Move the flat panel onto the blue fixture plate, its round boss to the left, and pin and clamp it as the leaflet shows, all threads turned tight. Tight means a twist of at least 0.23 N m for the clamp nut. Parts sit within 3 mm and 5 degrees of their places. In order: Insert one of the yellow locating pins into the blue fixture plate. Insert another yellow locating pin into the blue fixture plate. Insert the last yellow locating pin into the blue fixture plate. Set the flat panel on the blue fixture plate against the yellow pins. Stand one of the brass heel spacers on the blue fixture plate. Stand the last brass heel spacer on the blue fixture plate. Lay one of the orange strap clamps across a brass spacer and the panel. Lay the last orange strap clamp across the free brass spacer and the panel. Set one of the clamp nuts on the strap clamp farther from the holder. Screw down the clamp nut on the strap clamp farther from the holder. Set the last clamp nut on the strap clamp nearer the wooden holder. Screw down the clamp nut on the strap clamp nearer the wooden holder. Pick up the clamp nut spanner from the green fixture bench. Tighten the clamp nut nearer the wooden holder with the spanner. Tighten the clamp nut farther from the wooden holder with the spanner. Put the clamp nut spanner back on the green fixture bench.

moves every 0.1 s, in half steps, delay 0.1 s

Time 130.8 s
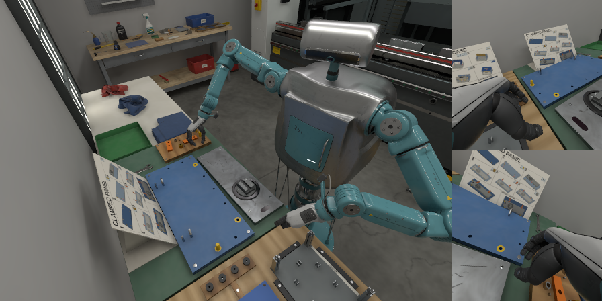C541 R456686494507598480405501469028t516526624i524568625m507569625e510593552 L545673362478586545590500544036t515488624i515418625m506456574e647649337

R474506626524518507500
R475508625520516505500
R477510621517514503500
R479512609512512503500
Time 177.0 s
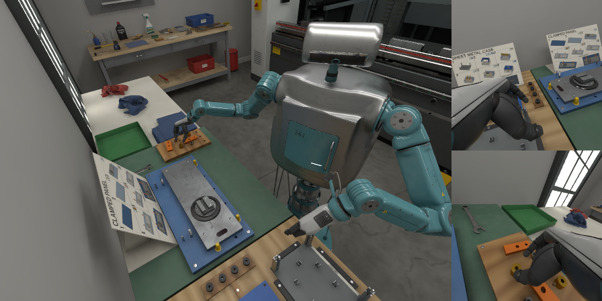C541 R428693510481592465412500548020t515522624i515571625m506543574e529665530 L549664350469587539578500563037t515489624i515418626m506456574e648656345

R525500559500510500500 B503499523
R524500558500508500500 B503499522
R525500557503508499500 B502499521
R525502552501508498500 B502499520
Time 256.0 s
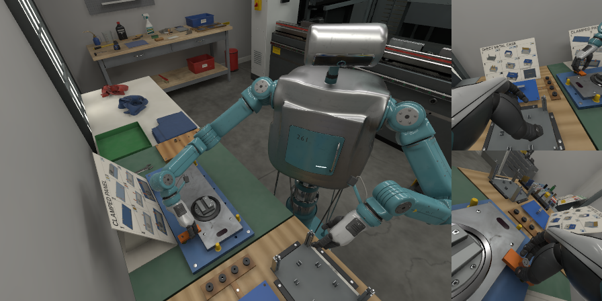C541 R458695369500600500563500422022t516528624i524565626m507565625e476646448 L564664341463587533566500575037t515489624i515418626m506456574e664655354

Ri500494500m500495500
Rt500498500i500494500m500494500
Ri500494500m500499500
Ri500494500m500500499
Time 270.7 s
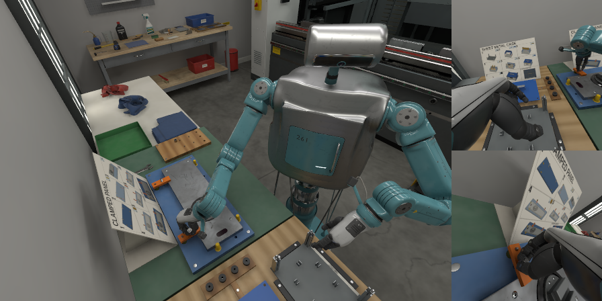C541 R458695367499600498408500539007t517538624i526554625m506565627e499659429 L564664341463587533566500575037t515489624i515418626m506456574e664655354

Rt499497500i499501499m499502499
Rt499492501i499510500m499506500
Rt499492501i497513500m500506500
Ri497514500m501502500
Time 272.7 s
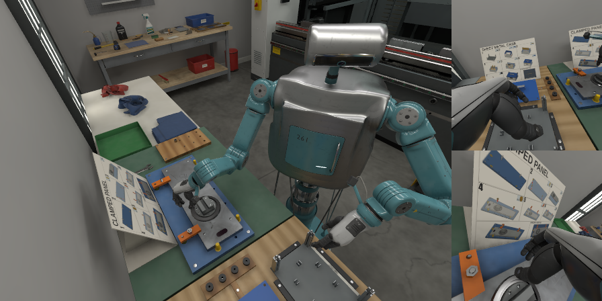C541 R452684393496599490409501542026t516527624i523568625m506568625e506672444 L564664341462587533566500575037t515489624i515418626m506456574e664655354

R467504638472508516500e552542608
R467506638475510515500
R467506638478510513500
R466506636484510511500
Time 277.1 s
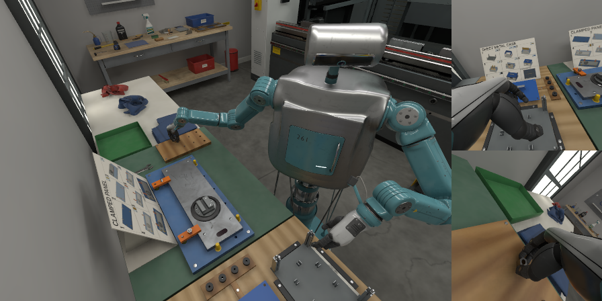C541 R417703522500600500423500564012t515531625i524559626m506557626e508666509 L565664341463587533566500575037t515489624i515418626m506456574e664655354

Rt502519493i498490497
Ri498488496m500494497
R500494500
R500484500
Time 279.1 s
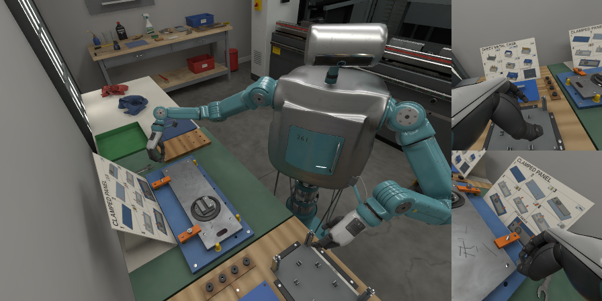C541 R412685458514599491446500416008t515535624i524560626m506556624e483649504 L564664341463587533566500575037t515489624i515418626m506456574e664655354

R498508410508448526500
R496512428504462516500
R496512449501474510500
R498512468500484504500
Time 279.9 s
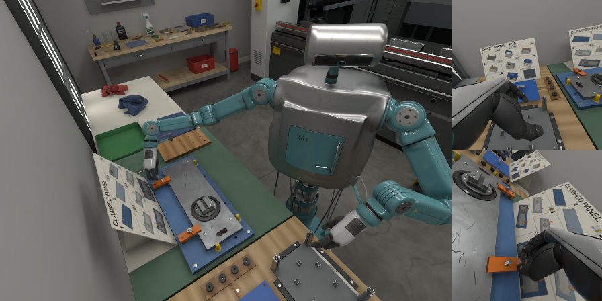C541 R411688436494600501490501400008t515536624i524560626m506556624e476647491 L564664341463587533566500575037t515489624i515418626m506456574e664655354

hold
hold
R507500504498500496500
R515502506495500492500
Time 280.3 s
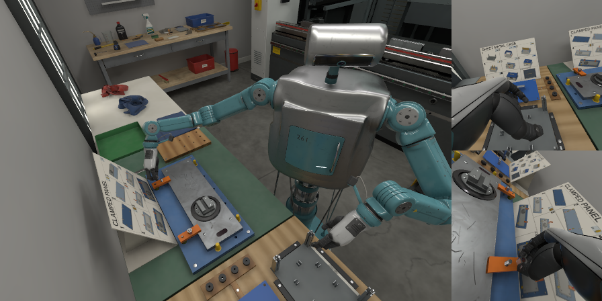C541 R411688436493600501490500400008t515536624i524560626m506556625e476647491 L565664341462587533566500575037t515489624i515418626m506456574e664655354

R518508509491500488500
R515512509490500485500
R509518505493500489500
R503522502
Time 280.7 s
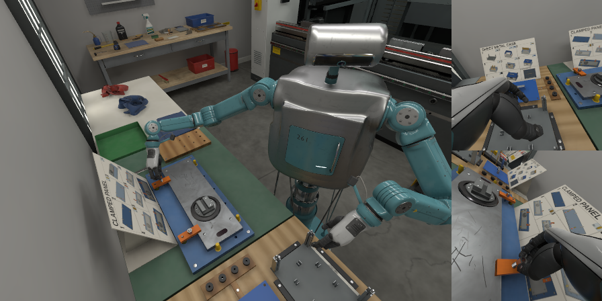C541 R415691437503600494490495401008t515536624i524560626m506556625e477649492 L565664341462587533566500575037t515489624i515418626m506456574e664655354

R500522500
R500516500
hold
hold
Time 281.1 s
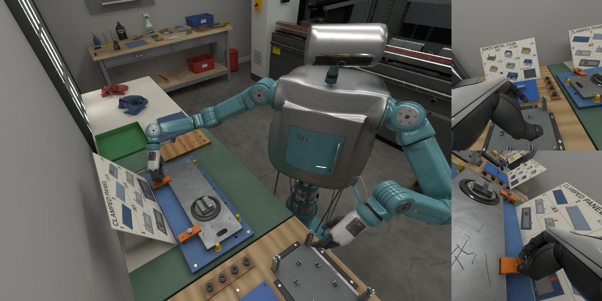C541 R415694437503600494490495401008t515536624i524560626m506556625e477650491 L565664341463587533566500575037t515489624i515418626m506456574e664655354

R500500500
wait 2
R501500498508540502500t505515494m500497498
R501500498514580504500t504514495i497488495m500498499e543532544
R503500499511598502500t504514495
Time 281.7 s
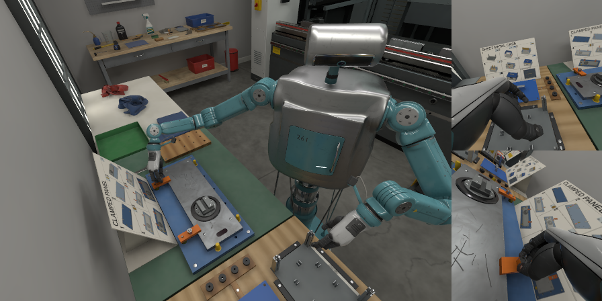C541 R415694437502600497480497402008t515535624i524560626m506556625e479651493 L564664341463587533566500575037t515489624i515418626m506456574e664655354

R501500498503600499500t504513496i498489496m500499500
R501500498500600500500e536544491
R501500498499600502500t503513496
R499500497500600500500
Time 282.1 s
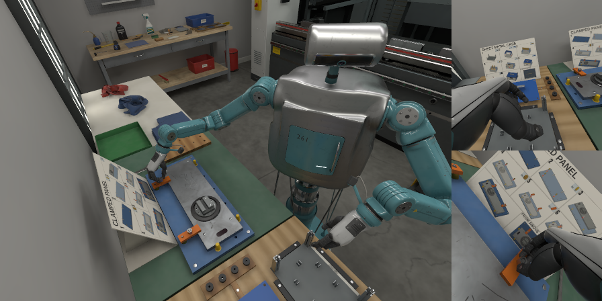C541 R415694437501600501421501439009t515535624i524560625m506556625e488659497 L565664341463587533566500575037t515489624i515418626m506456574e664655354

R499500497500600500500t503513496
R498500496500600500500
R498500496502600501500
R498500496503600499500
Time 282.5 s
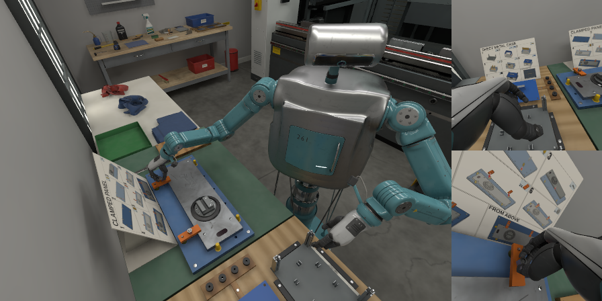C541 R415694437500600499400500506009t514534624i524559625m506556625e491666484 L565664341463587533566500575037t515489624i515418626m506456574e664655354

R498500496501600498500
R498500496501600498500t506514496i498492497m501500500
R498500496503600499500
R496500495503600499500
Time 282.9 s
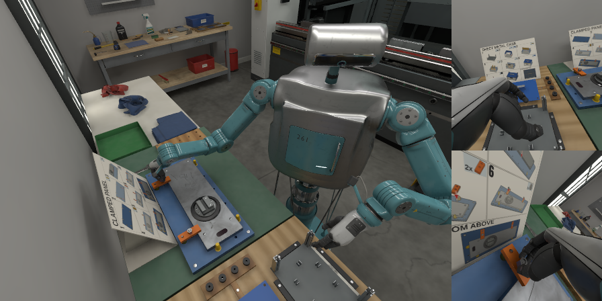C541 R415694437500600499429501571009t513533624i523558625m506557625e488666464 L565664341463587533566500575037t515489624i515418626m506456574e664655354

R496500495503592499500t505510497i499494498
R498500496500562500500t502503499i500498499
R497500498500522500500t500499500i500501500m499500500
R496500500500464500500t501498500i500501500m500500499
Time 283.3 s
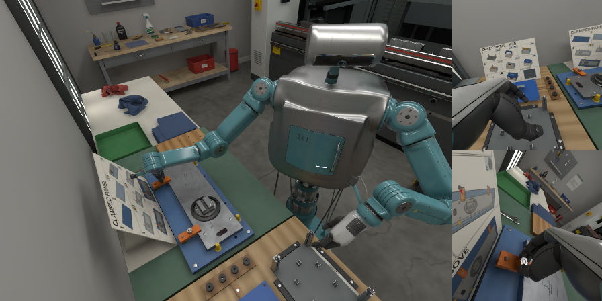C541 R415694437500600500483500599010t513533624i523559625m507558626e483656447 L565664341462587533566500575037t515489624i515418626m506456574e664655354

R496500500500412500500t501498500i500502500m500501500e526556578
R500502500498384499500t501498500i500502500m500502499
R503502499499376497500t501496500i500506500m500507500
R502500501501376498500t502496500i500504500m500507500
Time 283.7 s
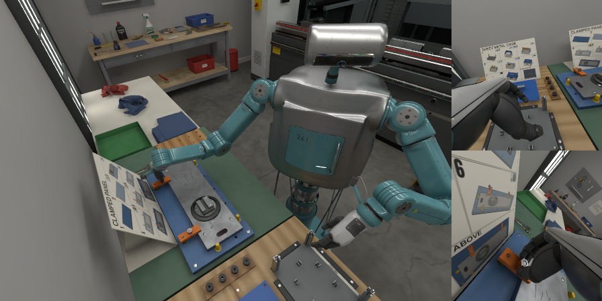C541 R415694437500600500431500572017t513529624i523562625m507561625e489666466 L565664341462587533566500575037t515489624i515418626m506456574e664655354

R502500501500374500500t502498500i501503500m500505500e514504625
R502500501498374499500m500501500
R501500503499376497500i501501500
R499500502498376499500
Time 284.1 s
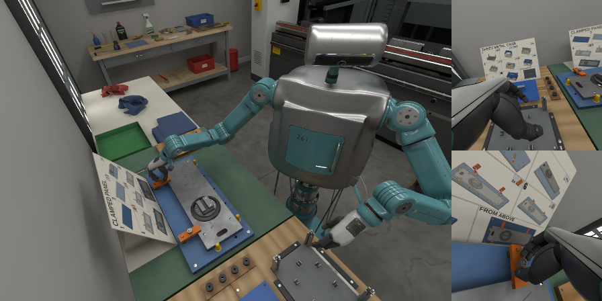C541 R415694437500600500400500502025t515527624i524565625m507567625e491666484 L565664341462587533566500575037t515489624i515418626m506456574e664655354

R499500502498376499500
R497498501498380499500
R497498501497384498500e453448500
R497498498496388500500
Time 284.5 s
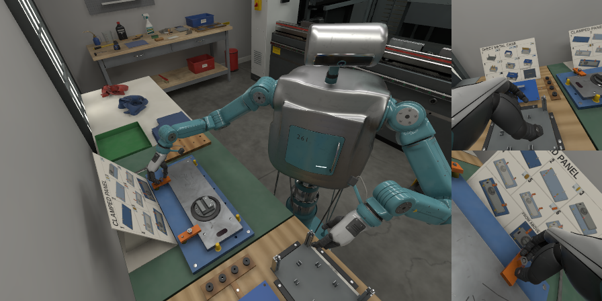C541 R415695437500600502434502425025t515527624i524566625m507566625e486656498 L565664341462587533566500575037t515489624i515418626m506456574e664655354

R497498498496390500500
R497496501497410501500t500506500i500496500m500495500
R499494502498448499500
R502498501500480500500t500505500i500496500m500495500
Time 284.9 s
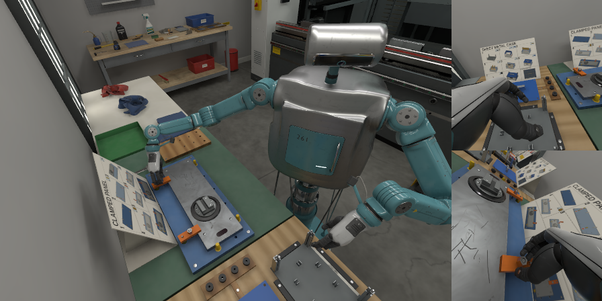C541 R415694437500600500504500400023t515528624i524565625m507565625e475646489 L564664341463587533566500575037t515489624i515418626m506456574e664655354

Rt500505500i500496500m500495500
Rt500505500i500496500m500495500
Rt500500499i499500500m500497500
Rt501505498i499498499m500498498
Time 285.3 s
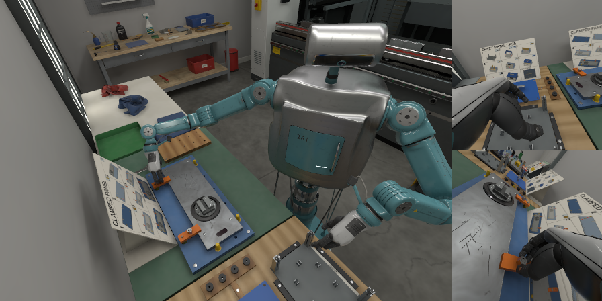C541 R415694437500600500512500401012t515533625i524561626m507559626e473645487 L565664341462587533566500575037t515489624i515418626m506456574e664655354

Rt501510496i499496498m499496497
Rt502512496i499494498
R500500500500516500500t501508498i499496499
R500500500501554498500m500497499
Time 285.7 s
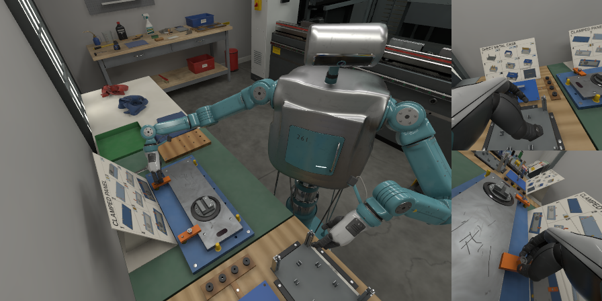C541 R415694437500600500511500401010t515535624i524561625m506558625e473645487 L564664341463587533566500575037t515489624i515418626m506456574e664655354

R500500500501586498500i499495499e549542562
R503502499500604500500t502508498e562560544
R503502499500612500500t502510497i499494498m500496499e562564521
R500502500500618500500t502512496m500496498
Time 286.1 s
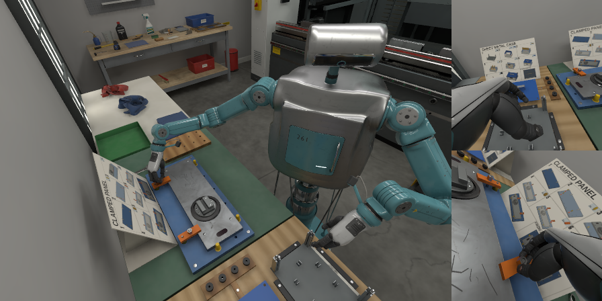C541 R415694437501600501451501413010t514534624i524561625m506558625e482653496 L565664341462587533566500575037t515489624i515418626m506456574e664655354

R501502498500622500500
R501502498502622501500e529552440
R499500497502624501500m500497499
R499500495502624501500
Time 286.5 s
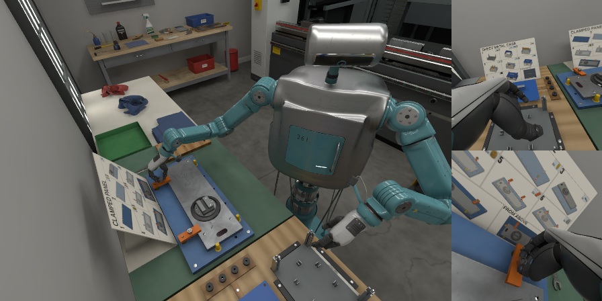C541 R415694437501600500402501481009t514535624i524560625m506557624e491664492 L565664341463587533566500575037t515489624i515418626m506456574e664655354

R499500495502624501500
R498500496503624499500
R496500495503624499500
R496500495503624499500
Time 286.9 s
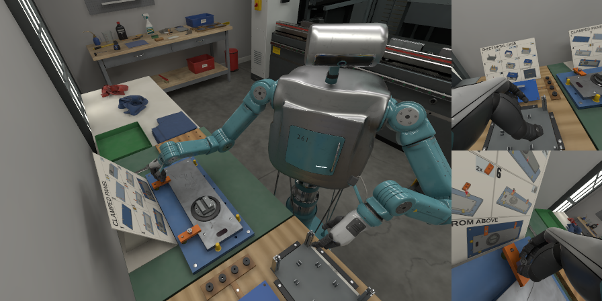C541 R416694437500600499431501573010t512533624i523559624m506557624e489666462 L565664341462587533566500575037t515489624i515418626m506456574e664655354

R496500495503620499500t504511497i499497499m500498499
R496498495503586499500t502505499i500499500m500499500
R498498496503538499500t501500500i500501500m500499500
R496500500500476500500t501498500i500501500m500500499e505516524
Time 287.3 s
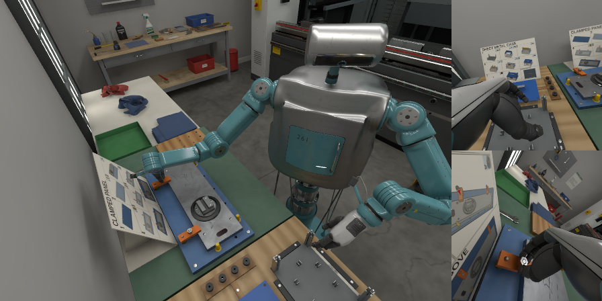C541 R415694436500600500484500599011t512533624i523560625m506558625e484656446 L565664341462587533566500575037t515489624i515418626m506456574e664655354

R497500501500420500500t501498500i500502500m500501499
R498500499500388500500t501498500i500503500m500502499
R501500498501378498500t501497500i500504500m500504500
R502500501501376498500i500502500e524528624
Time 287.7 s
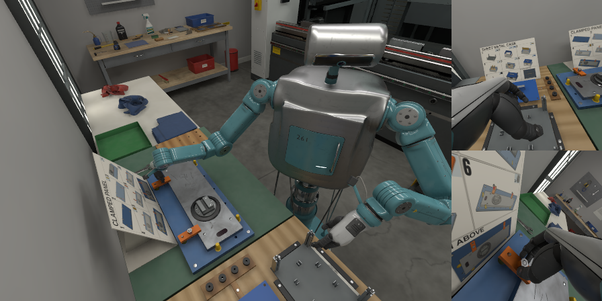C541 R415694437500600500426500568018t512529624i523563625m506561624e489667463 L565664341462587533566500575037t515489624i515418626m506456574e664655354

R502500501499374497500t500497500
R502498501498374499500t500499500
R500500500498374499500t501500500i500501500m500502500
R500500500498376499500t502500500i500502500m500503500
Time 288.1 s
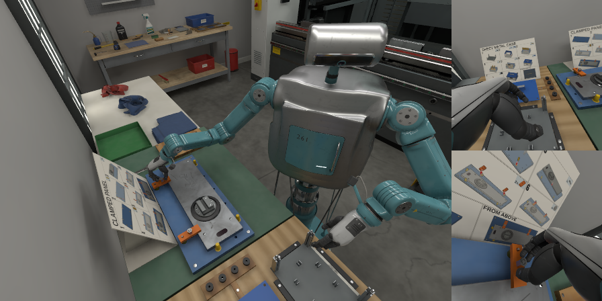C541 R415694437500600501401500484022t513527624i523564625m506563624e491666488 L565664341462587533566500575037t515489624i515418626m506456574e664655354

R500500500498376499500
R497498501498378499500m500502501
R497498501498380499500i500501501
R496498500497382501500e444450473
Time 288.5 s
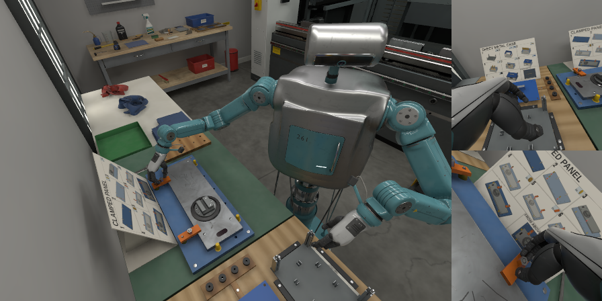C541 R415695437501600502440502420024t514527624i523566625m506566625e487657497 L565664341462587533566500575037t515489624i515418626m506456574e664655354

R497498498496386500500t501500500
R498496499497406498500t501504500i500496500m500495500
R499496502498446499500i500494500
R500498500500478500500i500494500m500495500
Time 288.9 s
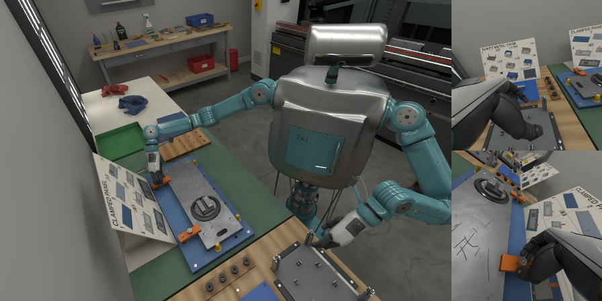C541 R415694437500600500508500400020t515529624i523564626m506564625e475647489 L564664341463587533566500575037t515489624i515418626m506456574e664655354

R500500500500494500500t500503501i500494500m500495500
Rt500503501i500499500m500495500
Rt500504500i500500499m500495500
Rt500503499i500496499m500499499
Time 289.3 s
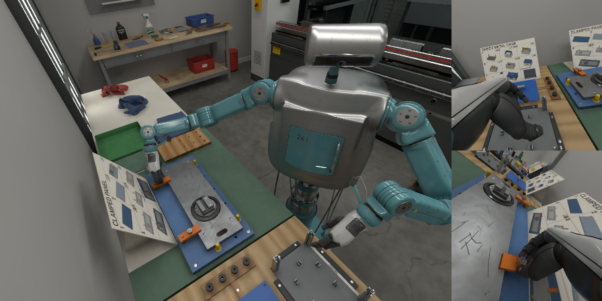C541 R415694437500600500513500401013t515532625i524561626m506559626e473645486 L565664341462587533566500575037t515489624i515418626m506456574e664655354

Rt500507498i499492498m500497498
Rt501510497i499491498m500496497
R502500501500518500500
R501502503502556501500
R501502503502588501500m499496499
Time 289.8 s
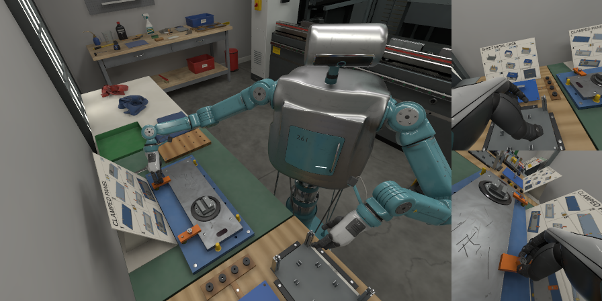C541 R415694437500600500503500400010t514534624i525560626m507558625e474646487 L564664341463587533566500575037t515489624i515418626m506456574e664655354

R503502502500606500500t503511497i498492498e557544557
R502502501498612499500t503512496i498491497m499495498
R503502499498614499500m500495498
R503502499500616500500e535552477
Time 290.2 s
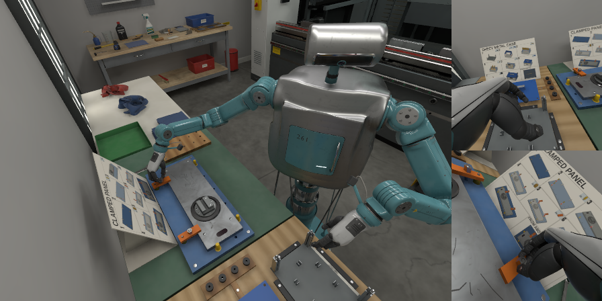C541 R415694437501600500434501425009t514534624i525559626m506556624e485654499 L564664341462587533566500575037t515489624i515418626m506456574e664655354

R501502498500618500500
R502502497500622500500
R500500496502624501500
R500500496502624501500
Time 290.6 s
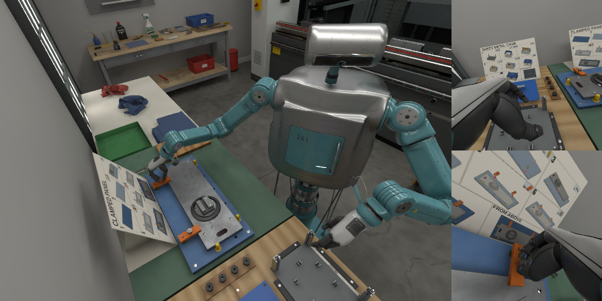C541 R415694437501600499400501501009t514533624i525559626m506556624e490664490 L565664341463587533566500575037t515489624i515418626m506456574e664655354

R499500495502624501500
R499500495503624499500t504514496m500498499
R497500493503624499500
R497500493502622501500t505513496i498494498
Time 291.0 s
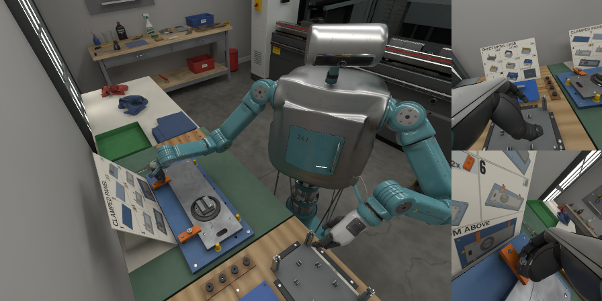C541 R416694437501600499438501578009t513533624i525557625m506556624e488665465 L565664341462587533566500575037t515489624i515418626m506456574e664655354

R497500493502590501500t503506498i499497499m500499499
R498500496503544499500t501500500i500501500m500499500
R497500498500482500500t500498501m500499500
R497500498499426502500t501498501i500501500m500500499e523548567
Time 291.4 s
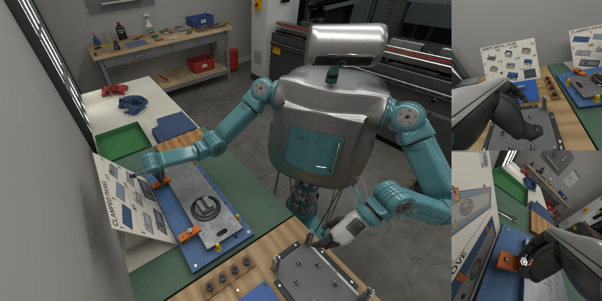C541 R415694437501600500484500599012t512532624i524559626m506558625e482655447 L565664341462587533566500575037t515489624i515418626m506456574e664655354

R498500499499392502500t501498500i500502500m500501499
R500500500500380500500t501496499i500504500m500503499
R500500500500378500500t501495499i500507500m500508500
R502500501500378500500t501498500m500509501e516508626
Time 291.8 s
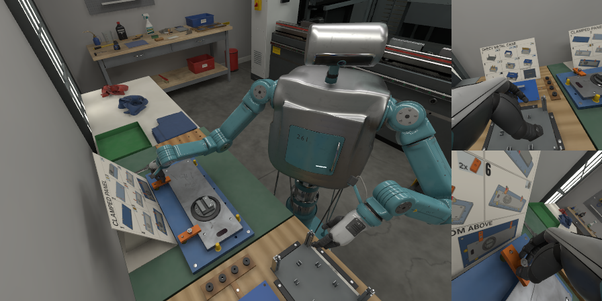C541 R415695437500600500414500550020t514527624i524563626m506562624e489666471 L565664341462587533566500575037t515489624i515418626m506456574e664655354

R501498503498378499500t501500500m500505501
R501498503498378499500
R499498502498380499500m500499500
R497500501498382499500t501500500
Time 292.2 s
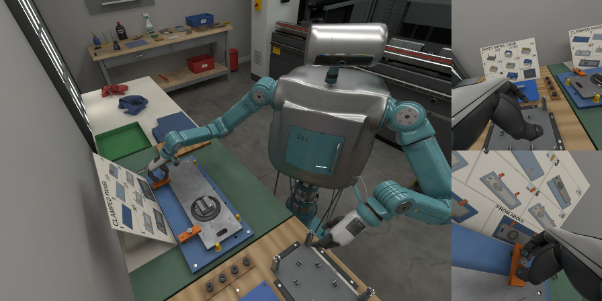C541 R416695437500600501403501475025t514527624i524567626m506567625e490664490 L565664341462587533566500575037t515489624i515418626m506456574e664655354

R496498502497384498500
R495498504497388498500e461450511
R493498503497390498500
R496500500496392500500
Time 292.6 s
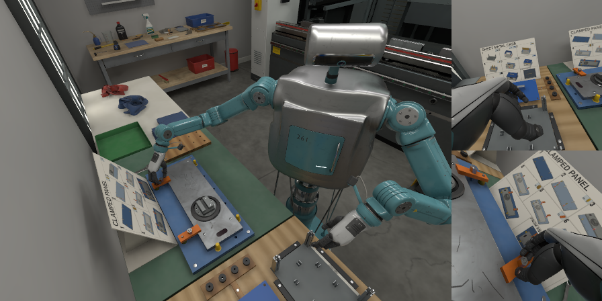C541 R415695437500600501453501412025t515527624i524567626m506566625e484653500 L565664341462587533566500575037t515489624i515418626m506456574e664655354

R496498500497400501500t500502500i499496500m500498500
R498496499497432501500t500504500i499494500m500495500
R500496500500468500500i500494499
Rt500504500i500494499m500495500
